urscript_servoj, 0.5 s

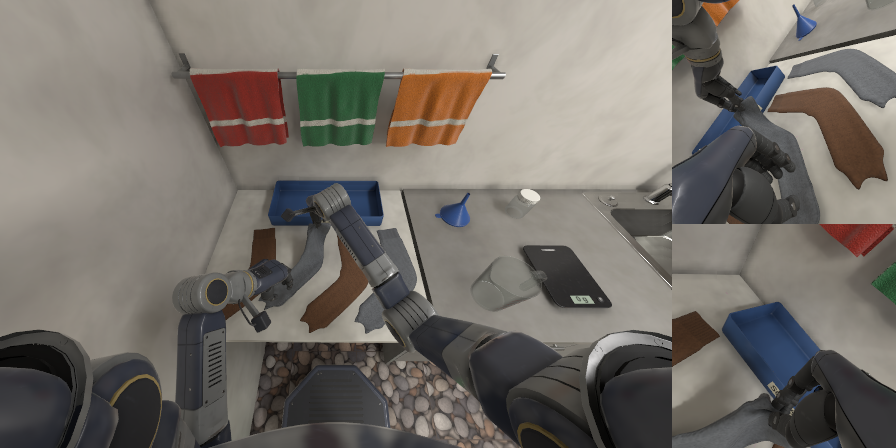R joints -22 37 -14 74 -1 -72 16, 566 65 412, 3 1 -100, 94 34 3, 0, tips 16 33 124, 20 47 125, 6 48 126, -12 47 122, -27 49 110. L joints 12 -15 -5 129 24 -85 -40, 337 147 404, 2 -1 -100, -81 59 -2, 27, tips 13 -25 124, 24 -66 128, 2 -69 128, -13 -67 123, -29 -68 111. Torso joints 753. Base. Head 0 52. Camera 108 1 985, 62 0 -79, 0 -100 0
servoj([-0.3763, 0.6414, -0.2426, 1.2848, -0.0258, -1.2562, 0.2720]) # right
rq_move(255) # right
set_thumb([0.016, 0.033, 0.124]) # right
set_index([0.020, 0.047, 0.125]) # right
set_middle([0.006, 0.048, 0.126]) # right
set_ring([-0.012, 0.047, 0.122]) # right
set_little([-0.027, 0.049, 0.110]) # right
servoj([0.2092, -0.2558, -0.0837, 2.2540, 0.4259, -1.4891, -0.6895]) # left
rq_move(183) # left
set_thumb([0.013, -0.025, 0.124]) # left
set_index([0.024, -0.066, 0.128]) # left
set_middle([0.002, -0.069, 0.128]) # left
set_ring([-0.013, -0.067, 0.123]) # left
set_little([-0.029, -0.068, 0.111]) # left
set_torso([0.753])
set_base([0.000, 0.000, 0.0000])
set_head([0.0005, 0.9058])

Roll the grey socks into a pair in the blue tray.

set_thumb([0.018, 0.065, 0.110]) # right
set_index([0.019, 0.031, 0.117]) # right
set_middle([0.005, 0.038, 0.121]) # right
servoj([0.2432, -0.1902, -0.0148, 2.1212, 0.5198, -1.4929, -0.8471]) # left
rq_move(121) # left
set_thumb([0.014, -0.014, 0.123]) # left
set_index([0.022, -0.079, 0.125]) # left
set_middle([0.003, -0.079, 0.126]) # left
set_ring([-0.013, -0.079, 0.122]) # left
set_little([-0.028, -0.080, 0.109]) # left
